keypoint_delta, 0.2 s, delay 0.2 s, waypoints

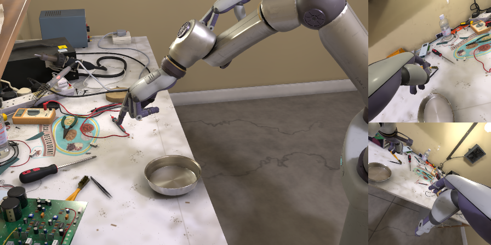R 126 431 1256, 0 100 0, -100 0 -3, 106, tips 16 -12 136, 28 115 137, 5 116 138, -18 116 134. L -96 560 997, -4 100 9, 94 1 35, 0, tips 32 -89 100, 29 -117 136, 5 -36 98, -11 -31 88. Camera 730, 0 50 87, 100 -1 0

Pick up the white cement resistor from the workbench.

R500500500500500500500500500 L458543574497498511491498502t500497496i500503501m500500500r500500500
